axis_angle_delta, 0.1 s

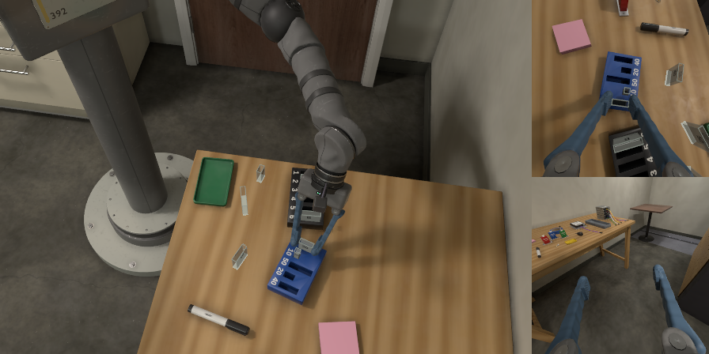R 316 -603 199, 92 -8 -37, -4 -99 13, 124. L 745 149 50, 24 -45 -86, -88 -48 0, 32. Camera 1103 -193 1103, -44 29 -85, 57 82 -1

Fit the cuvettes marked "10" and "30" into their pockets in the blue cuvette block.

right position: 0.0 0.0 0.0
left rotation: -0.21 0.97 -0.14 0.1; gripper: 4.2
